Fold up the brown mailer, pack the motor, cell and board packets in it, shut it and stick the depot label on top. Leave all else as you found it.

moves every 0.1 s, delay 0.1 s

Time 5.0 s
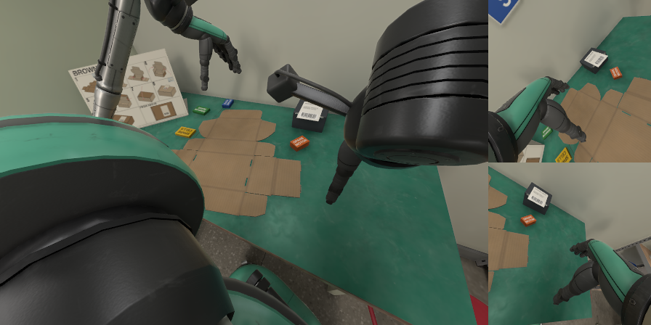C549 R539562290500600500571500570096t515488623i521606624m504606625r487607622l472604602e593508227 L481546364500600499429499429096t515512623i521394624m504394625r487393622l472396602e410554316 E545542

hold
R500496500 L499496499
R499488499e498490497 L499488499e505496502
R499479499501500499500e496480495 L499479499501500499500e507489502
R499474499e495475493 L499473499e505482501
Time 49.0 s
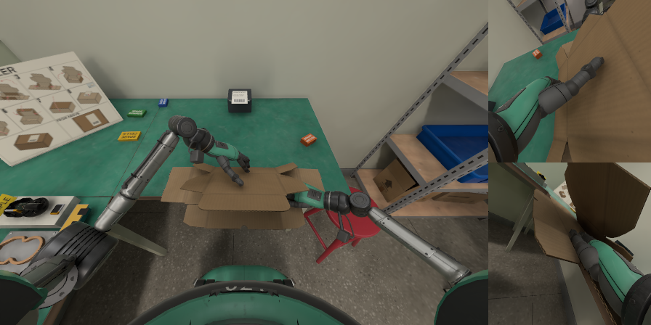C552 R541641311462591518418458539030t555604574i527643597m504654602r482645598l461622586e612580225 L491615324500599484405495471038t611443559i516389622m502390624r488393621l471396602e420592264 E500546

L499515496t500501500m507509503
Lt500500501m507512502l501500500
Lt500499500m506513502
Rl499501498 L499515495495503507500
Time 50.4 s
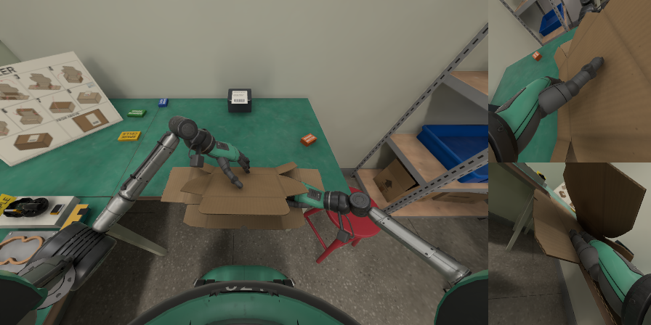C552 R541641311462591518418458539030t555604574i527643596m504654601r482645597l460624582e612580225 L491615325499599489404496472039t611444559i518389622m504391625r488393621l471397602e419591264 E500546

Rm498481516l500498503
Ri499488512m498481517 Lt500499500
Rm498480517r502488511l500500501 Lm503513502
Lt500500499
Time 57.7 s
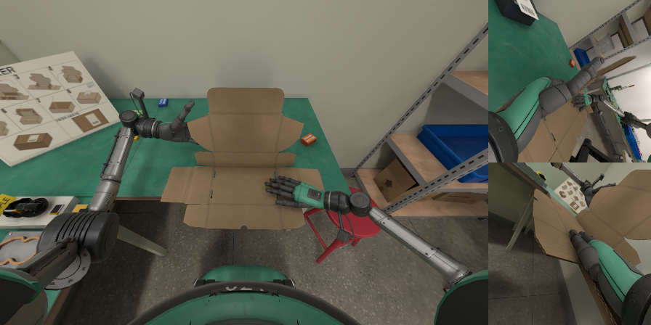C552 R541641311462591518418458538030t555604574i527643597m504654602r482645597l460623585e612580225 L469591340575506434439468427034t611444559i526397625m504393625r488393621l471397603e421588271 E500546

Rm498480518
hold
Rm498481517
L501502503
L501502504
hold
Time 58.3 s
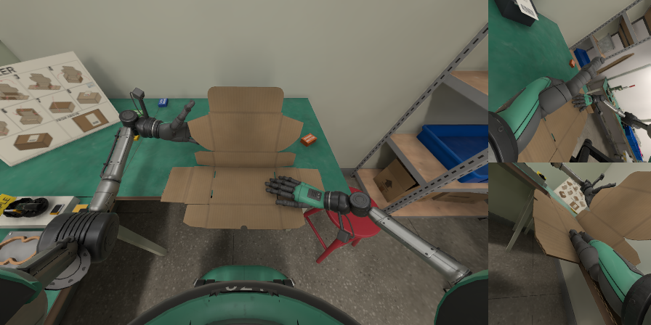C552 R541641311462591518418458538030t555604574i527644597m504654602r482645597l460622585e612580225 L469591340575507434439468427034t611444559i526397625m504393625r488393621l471397603e421588271 E500546

hold
hold
R503509496494499493500 L483500501
R504498496495499494500i500489511m498481516 L465498501
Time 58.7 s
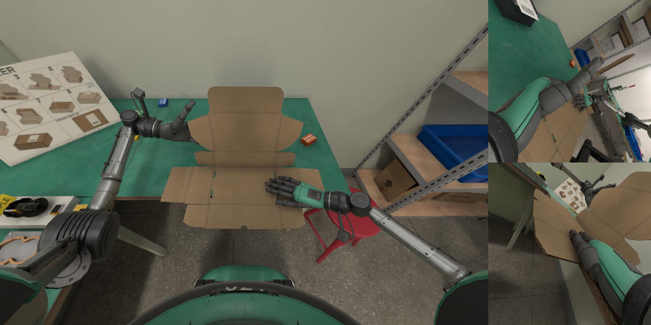C552 R541641311462591518418458538030t555604574i526643597m504654602r482645598l460622585e612580225 L468591340575507434439468427034t611444559i526397625m504393625r488393621l471397603e422587271 E500546

R504490497496499495500i500490509m499481516 L458497501
R505485497498500497500i500492507m500481514r502491508 L459497500e479485503
R504480498499500499500i500497502r502494505 L460496499e477482503
R502477498500499501500i501506494r500505495 L461496497502501501500e478481503
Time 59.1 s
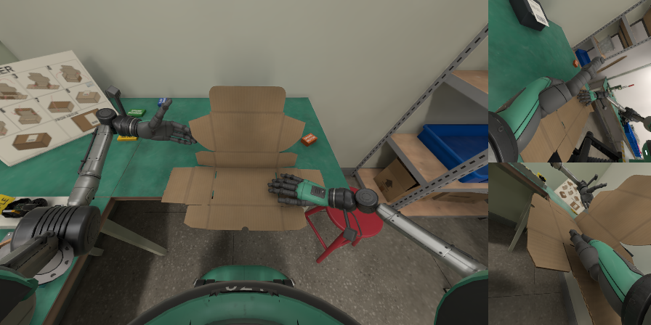C552 R542635309463592516417460539016t555604574i526632607m503637617r483633609l460622585e615576224 L450590340575507435440468427034t611444559i526397625m504393625r488393621l471397603e414583271 E500546

R502477497i501509492m501505496r499509492 L472497493511506504500e480483500
R504479495500500500500i500508492m501515489r499509491 L485498488520511507500e481487496
R506481494i500505495m501515488r499506493 L493498485524513509500e481491491
R507482492m501511491 L495498483526513509500e481493488
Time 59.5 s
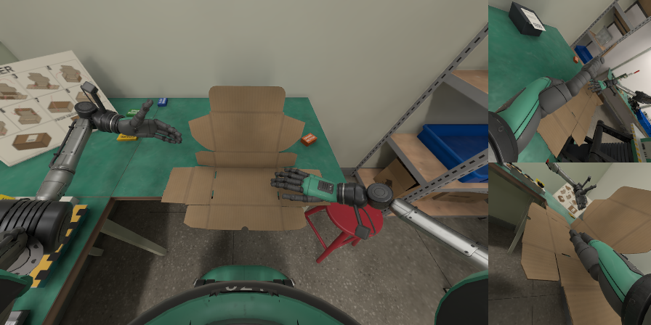C552 R543625308462591516417459538023t555604574i527641599m504642612r483642601l460622585e620569223 L440589336567526430434479428034t611444559i526397625m504393625r488393621l471397603e405576271 E500546

R508484489501500501500m500507493 L495498483526513509500
R510486488501500503500m500505495 L496498484525513509500
R513490486501500504500m500504496r500501500 L499499485525513509500
R515493485502500504500m500502498e497497474 L502499485525513509500
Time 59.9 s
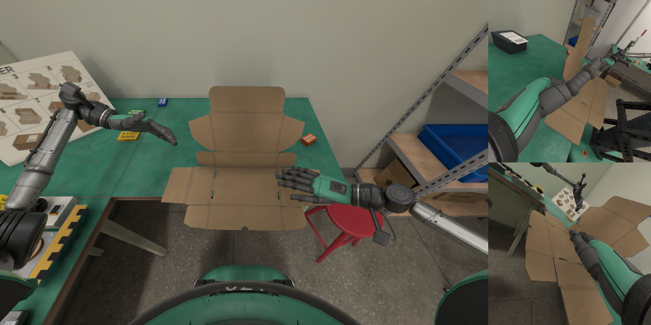C552 R547618303460590517419456538029t555604574i527643597m504652603r482644597l460622585e623562219 L437590329548560436422496437034t611444559i526397625m504393625r488393621l471397603e398574265 E500546

R515494485502501504500 L504499486525513509500
R515495485502501504500 L506499486525513509500
R516496484502500505500 L509499487526513509500
R516496484502500505500 L511500487526514509500
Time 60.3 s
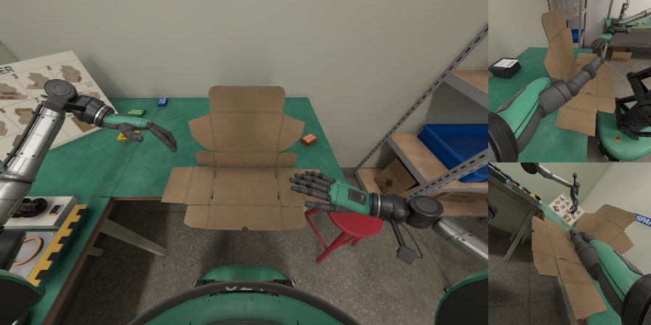C552 R553615297454586521422449537030t555604574i527643597m504653602r482645597l460622585e620562206 L438590324527586458411506454034t611444559i526397625m504393625r488393621l471397603e393574258 E500546

R516496484502500504500 L512500487525514509500
R515496485502500504500 L513501488525513509500
R515496485501500505500e490500482 L514501488525513509500
R515496485501500505500 L515501488525513508500
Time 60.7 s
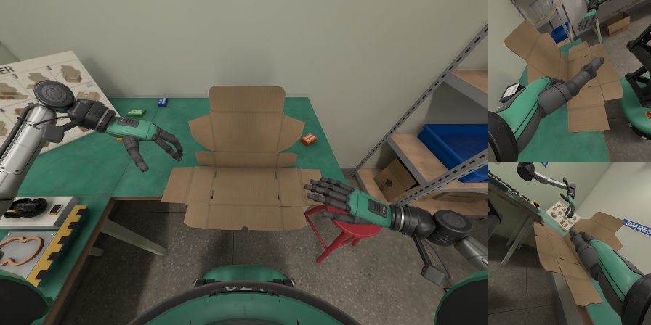C552 R559613290448582524426443535030t555604574i527643597m504653602r482645597l460622585e613565195 L442591320509599491403507476034t611444559i526397625m504393625r488393621l471397603e389575250 E500546

R515496484502500504500e485505482 L515502488525513508500
R514496485502500504500e481510482 L513503489523512508500
R508497491e487508490 L508501493514508505500
R502499498500500501500e496503498 L503500498505503502500
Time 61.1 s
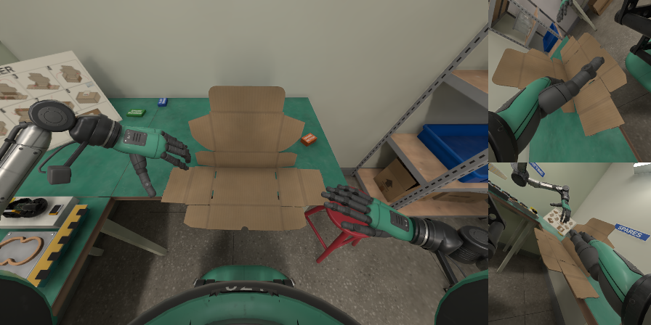C552 R565611284443578526430437533030t555604574i527643597m504653602r482645597l460622585e607567187 L448592317499597526400500495034t611444559i526397625m504393625r488393621l471397603e387575240 E500546

hold
hold
hold
hold
